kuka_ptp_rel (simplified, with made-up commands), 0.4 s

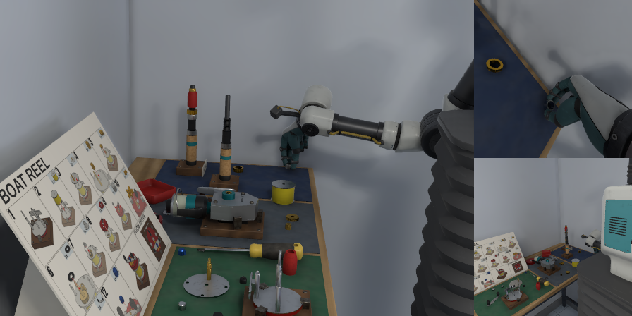R joints 13 14 84 -19 -79 63, 470 -420 823, 0 0 -100, 45 -89 0, 20, tips 16 28 124, 24 64 125, 6 63 125, -10 40 62, -21 39 56. Torso joints 396. Base. Camera 368 1145 1334, 15 -94 -31, -98 -17 4

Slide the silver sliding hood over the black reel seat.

PTP_REL {A1 0.18, A2 0.37, A3 2.10, A4 0.50, A5 -2.14, A6 -0.81}
GRIP(4.2)
SET_thumb({thumb_x -0.6, thumb_y 1.3, thumb_z -0.5})
SET_ring({ring_x 0.1, ring_y 0.3, ring_z -3.1})
SET_little({little_x -0.8, little_y 0.6, little_z -2.5})
